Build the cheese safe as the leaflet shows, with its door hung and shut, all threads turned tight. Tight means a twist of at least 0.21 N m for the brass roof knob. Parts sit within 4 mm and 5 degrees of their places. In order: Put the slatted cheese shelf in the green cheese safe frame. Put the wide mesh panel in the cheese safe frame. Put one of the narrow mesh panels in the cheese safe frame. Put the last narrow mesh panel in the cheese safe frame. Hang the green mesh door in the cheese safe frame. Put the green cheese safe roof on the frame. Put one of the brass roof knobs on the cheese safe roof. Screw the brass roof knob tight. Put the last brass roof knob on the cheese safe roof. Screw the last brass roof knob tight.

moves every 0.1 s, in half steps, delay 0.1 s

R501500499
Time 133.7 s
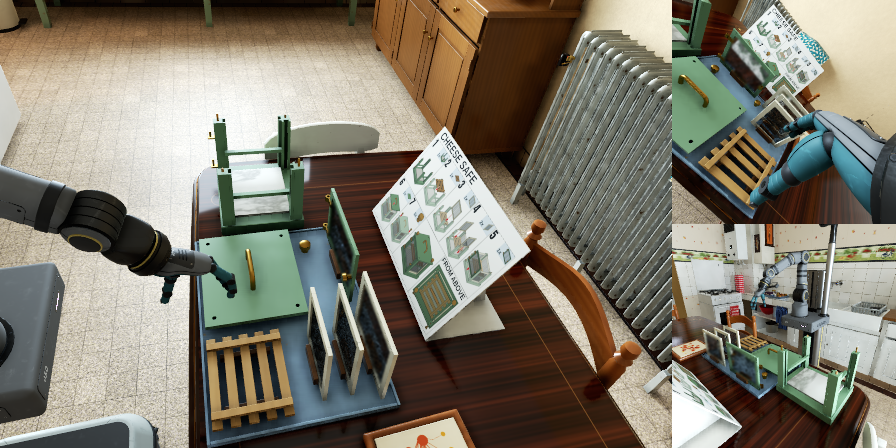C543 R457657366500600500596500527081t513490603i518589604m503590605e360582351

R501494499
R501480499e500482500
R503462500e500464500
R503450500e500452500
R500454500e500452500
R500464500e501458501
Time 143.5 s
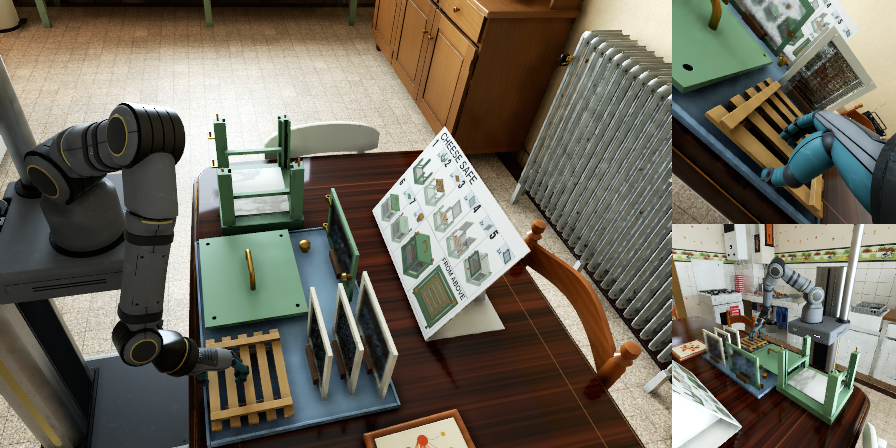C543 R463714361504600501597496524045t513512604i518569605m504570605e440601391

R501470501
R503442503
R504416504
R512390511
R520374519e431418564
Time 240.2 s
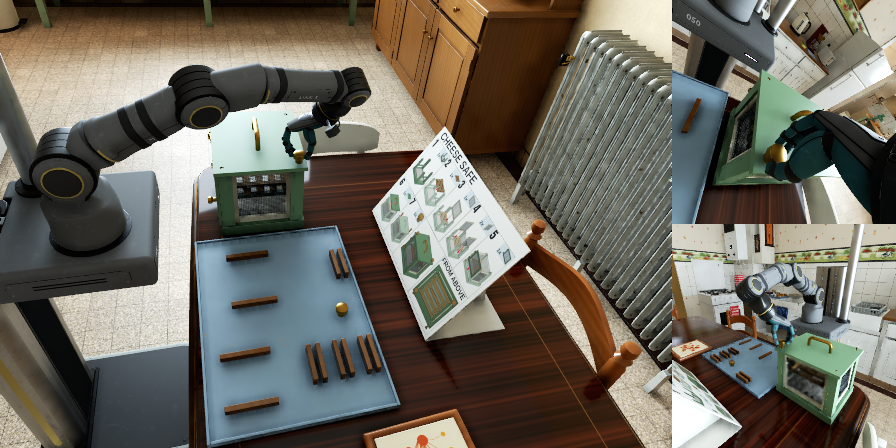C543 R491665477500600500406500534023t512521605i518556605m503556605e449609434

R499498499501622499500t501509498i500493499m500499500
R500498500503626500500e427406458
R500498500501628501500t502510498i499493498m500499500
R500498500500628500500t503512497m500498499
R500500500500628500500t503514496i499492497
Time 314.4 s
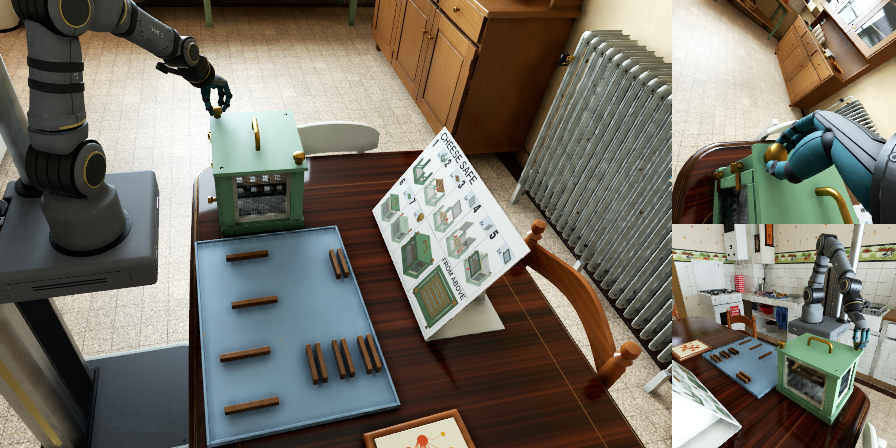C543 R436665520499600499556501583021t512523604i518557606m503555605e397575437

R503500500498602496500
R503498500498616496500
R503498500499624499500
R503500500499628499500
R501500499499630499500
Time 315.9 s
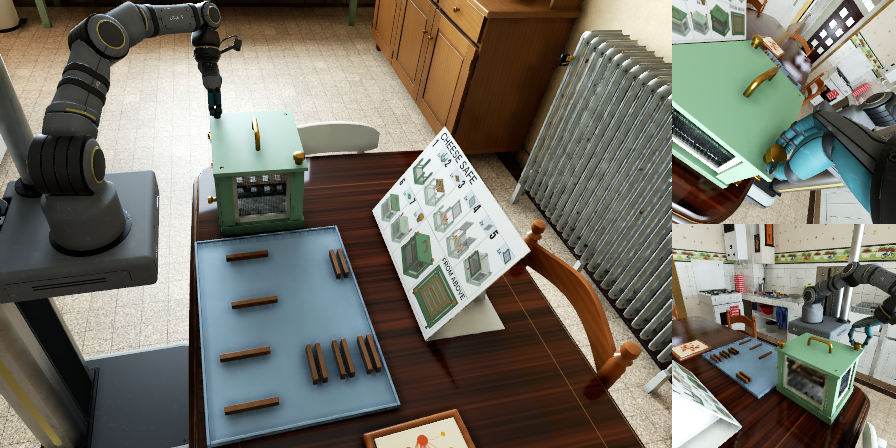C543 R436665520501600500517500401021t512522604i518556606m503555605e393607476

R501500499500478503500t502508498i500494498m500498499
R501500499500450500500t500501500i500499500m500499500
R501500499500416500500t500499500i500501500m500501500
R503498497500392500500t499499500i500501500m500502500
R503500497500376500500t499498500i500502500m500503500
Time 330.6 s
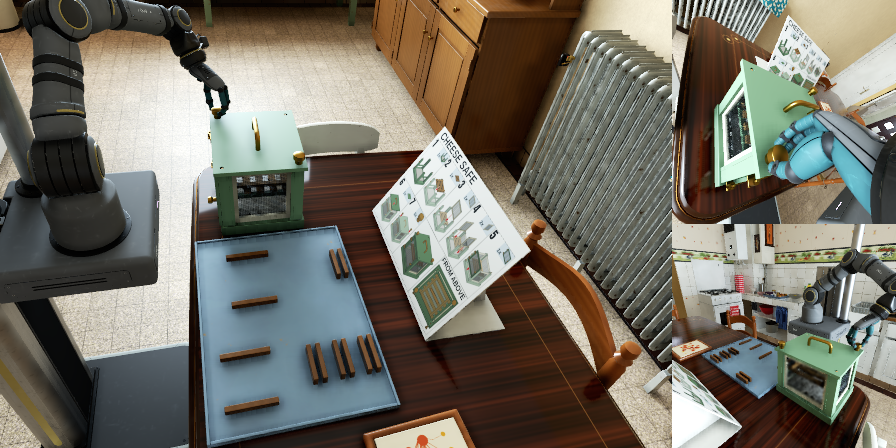C543 R436666521500600500579500439019t510524604i519555605m503556605e382595466

R501500496500566500500
R501500496501566501500
R501498496501562501500t511528488m501490496
R501498496500542500500
hold
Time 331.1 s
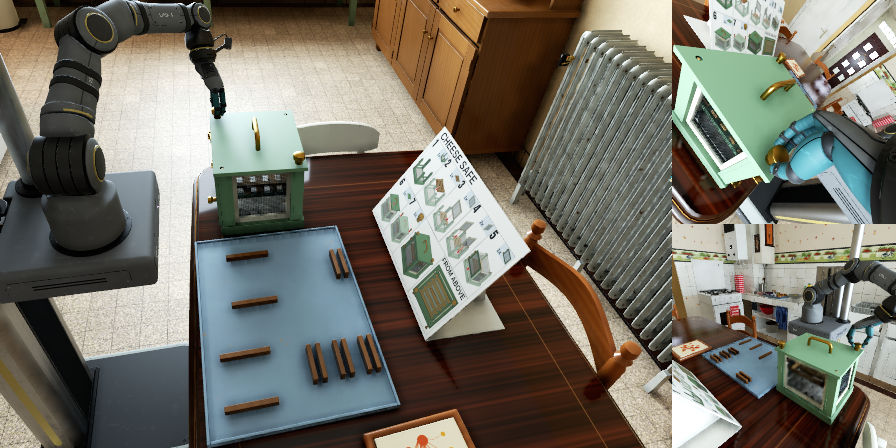C543 R437666520500600500538500408019t507524604i519554605m503556605e389604474

Rt514528488
R500498497500496500500
Rt516528488
hold
hold
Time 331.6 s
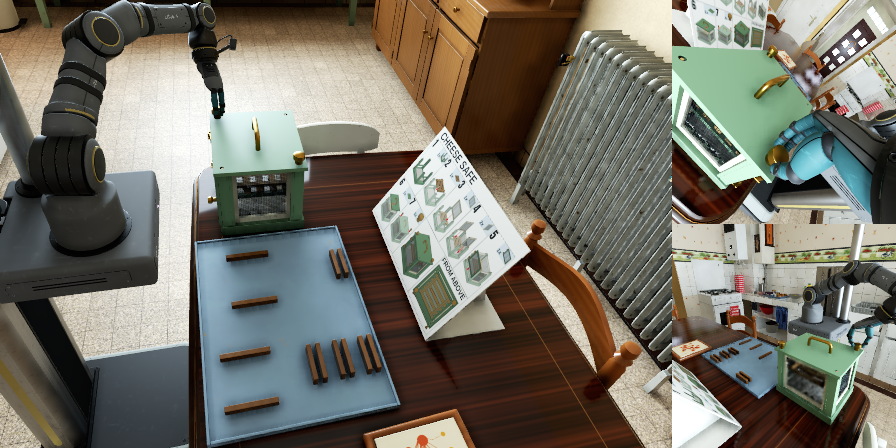C543 R437666520500600500532500405019t507524604i519554605m504557605e391606475

hold
Rt509515496i498491497m500495498
Rt499500500i500499500m500499500
Rt500499500i500501500m500501500
Rt501499500i500502500m500502500
Rt501499500i500502500m500502500
Rt501498500i500502500m500503500
Rt503493500i499506500m500505500
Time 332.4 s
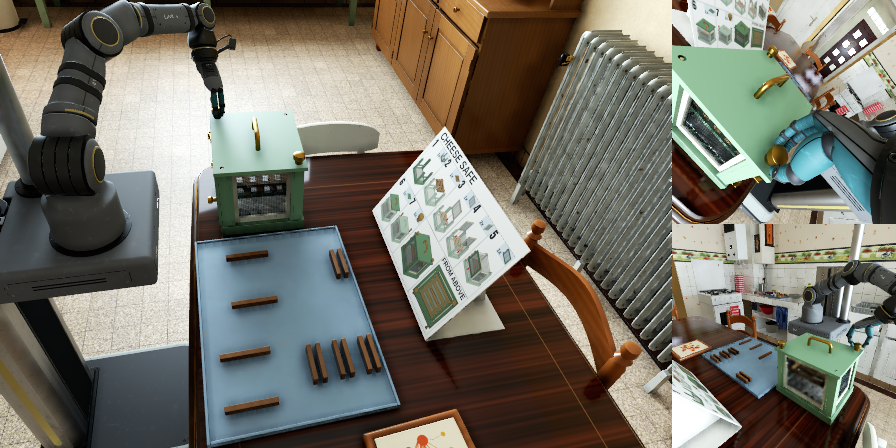C543 R436666520500600500532500405025t506521604i519557605m504559605e391606475

Rt504495500m500503500
Rt504497500
Rt503500500i499501500
hold
R501498499
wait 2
R501480499t501494501i500506500m500506500
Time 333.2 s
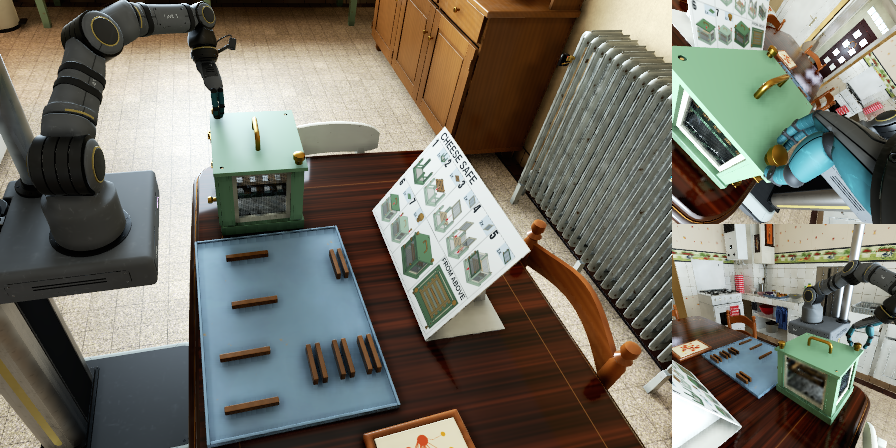C543 R437666520500600500532500405034t512516604i518562605m504562605e391606475

R501458496t501489501i500511500m500511500
R498430487t501484500i500516500m500516500
R491416472t500483500i500517500m500517500
R477424443t500483498i500515499m500517500
R463448416i500510498
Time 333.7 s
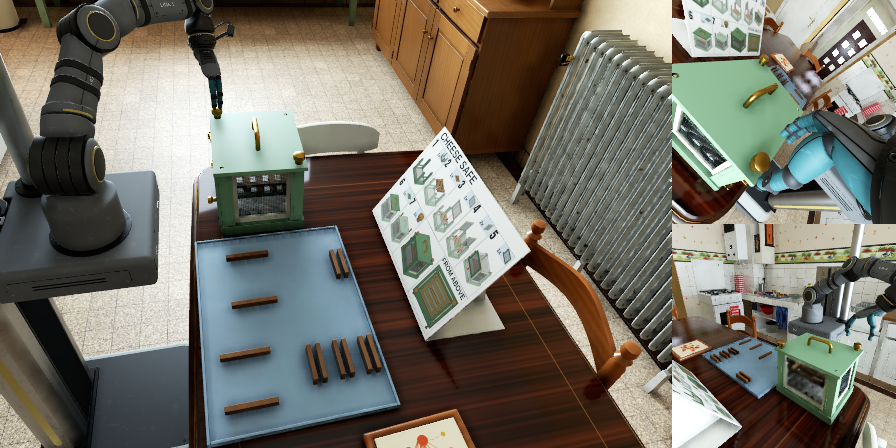C543 R436655518500600500532500405067t513500605i518580606m504579606e390601472

R457474399i500504499
R457490399
R466500416
R474502437
R485502461
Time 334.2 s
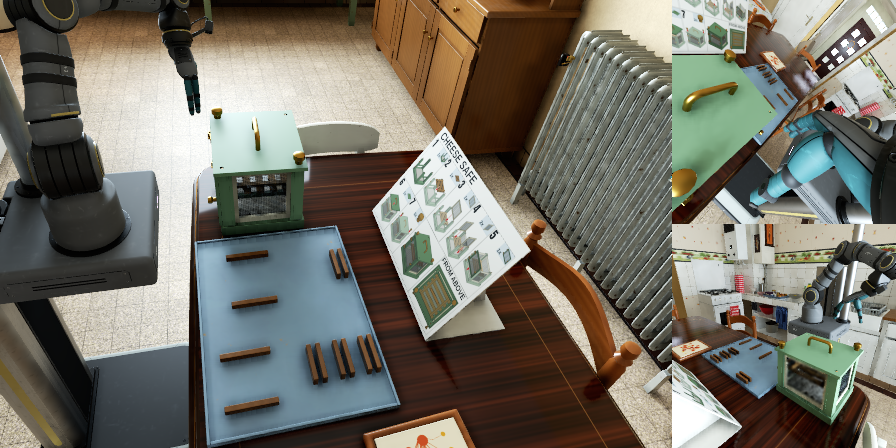C543 R427648498500600501533501405081t513490603i518589604m504590606e383583453

R492500476
hold
hold
hold
hold
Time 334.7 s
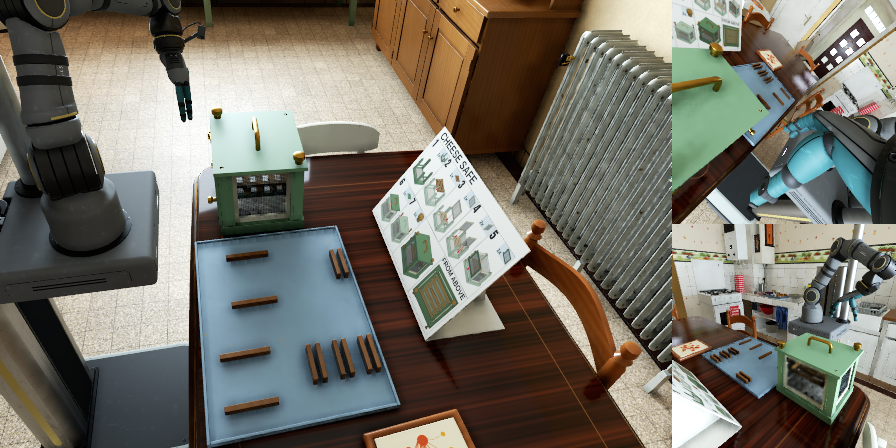C543 R425648493500600500532500405081t513489603i518589604m504590606e383580448

hold
hold
hold
hold
hold
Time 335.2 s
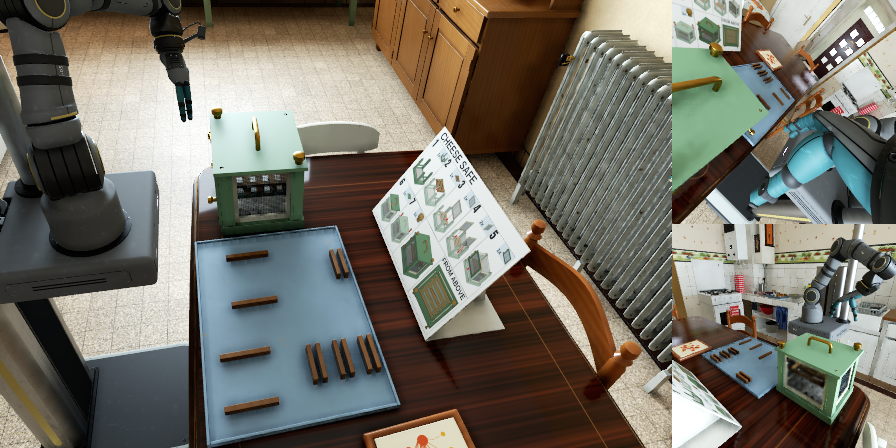C543 R425648493500600500532500405081t513489603i518589604m504590606e383580448

hold
hold
hold
hold
hold
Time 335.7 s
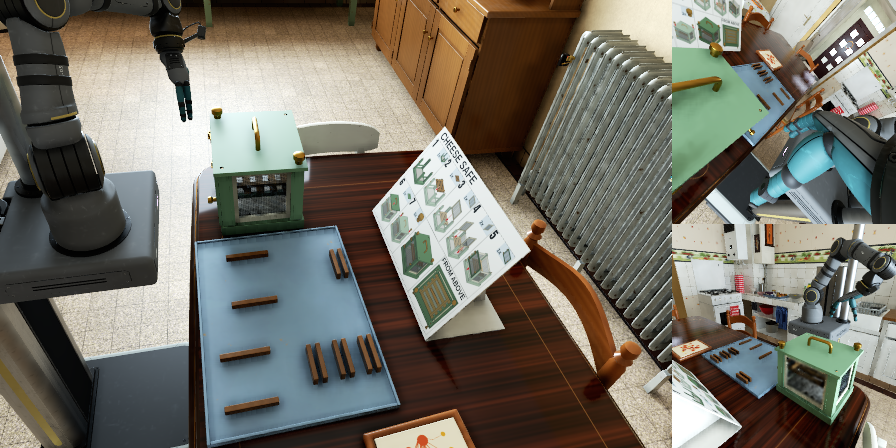C543 R425648493500600500532500405081t513489603i518589604m504590606e383580448

done
